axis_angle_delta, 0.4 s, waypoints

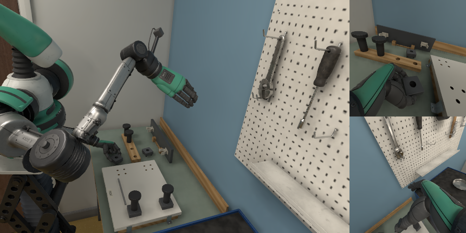R 535 -109 575, 34 66 -67, 82 -56 -13, 96, tips 15 -12 123, 21 106 124, 4 106 125, -13 107 122, -28 104 102. L 283 306 -11, 49 -54 -69, -74 -68 0, 31, tips 15 -15 124, 15 -78 125, 7 -44 67, -10 -41 59, -21 -39 54. Base. Camera 384 -870 852, 17 88 -44, 98 -13 11

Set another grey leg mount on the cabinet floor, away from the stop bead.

right position: 0.0 0.0 0.0
left position: 0.0 0.1 0.1; gripper: 1.6; thumb: 0.1 -2.2 -0.4; index: 0.2 2.1 -0.4; middle: 0.0 -0.1 -0.4; ring: 0.0 -0.2 -0.4; little: 0.0 -0.1 -0.2
base: 0.0 0.0 0.0
